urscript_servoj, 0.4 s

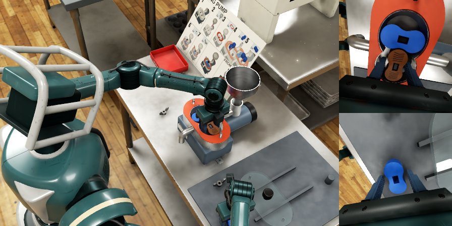R joints 76 59 -94 104 -101 76 -33, 438 -288 31, 1 0 -100, 98 -18 1, 58. L joints 79 4 -75 58 73 -95 -40, 555 3 122, 0 -1 -100, 100 -4 0, 48. Torso joints 384. Base. Camera 23 -556 1172, 33 52 -79, 85 -53 0
servoj([1.3238, 1.0325, -1.6398, 1.8101, -1.7705, 1.3184, -0.5844]) # right
rq_move(121) # right
servoj([1.3812, 0.0633, -1.3174, 1.0158, 1.2814, -1.6640, -0.6960]) # left
rq_move(144) # left
set_torso([0.384])
set_base([0.000, 0.000, 0.0000])

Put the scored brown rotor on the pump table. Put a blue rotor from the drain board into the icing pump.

rq_move(214) # right
servoj([1.3799, 0.0671, -1.3165, 1.0245, 1.2790, -1.6610, -0.6924]) # left
rq_move(242) # left
